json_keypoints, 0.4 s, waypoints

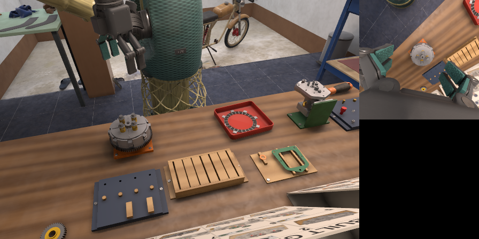R 676 -299 251, 0 1 -100, 88 47 0, 112. Base. Camera 1266 -307 529, -73 19 -65, 29 96 -4
{"arm": {"points": [676.6, -300.8, 370.7, 617.9, -330.1, 250.6, 734.3, -268.6, 250.8]}, "base": [0.0, 0.0, 0.000]}

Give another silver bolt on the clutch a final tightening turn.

{"done": true}
